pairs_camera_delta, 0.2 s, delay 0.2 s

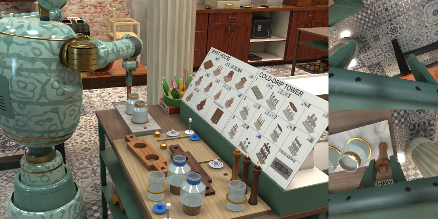R -184 -141 1964, -3 93 36, -34 -35 87, 28. L -568 -292 2007, -2 93 37, -96 -13 26, 110. Base. Camera 1520, 2 -93 -37

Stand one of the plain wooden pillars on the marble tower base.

R: position x=+0 y=+15 z=+6 rotation rx=+0.4 ry=+0.0 rz=+0.0 grip=-10 | L: position x=+0 y=+0 z=+0
